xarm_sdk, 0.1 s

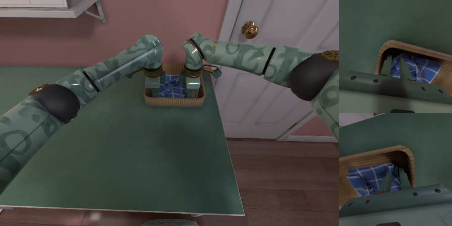R 611 -82 37, 8 -1 -100, -100 0 -8, 21. L 614 59 35, 7 0 -100, 100 0 7, 21. Base. Head 0 52. Camera 179 0 458, 62 0 -78, 0 -100 0
right.set_servo_cartesian([611.1, -82.3, 36.5, -175.7, -0.3, -90.1])
right.set_gripper_position(164)
left.set_servo_cartesian([614.0, 58.6, 35.0, 175.8, -0.1, 90.2])
left.set_gripper_position(161)
base.move(0.0, 0.0, 0.0)
head.move(-0.1, 51.6)

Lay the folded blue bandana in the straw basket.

right.set_servo_cartesian([611.7, -82.3, 41.8, -175.6, -0.3, -90.1])
left.set_servo_cartesian([615.6, 58.6, 40.2, 175.3, -0.1, 90.2])
left.set_gripper_position(184)
base.move(0.0, -0.3, 0.0)
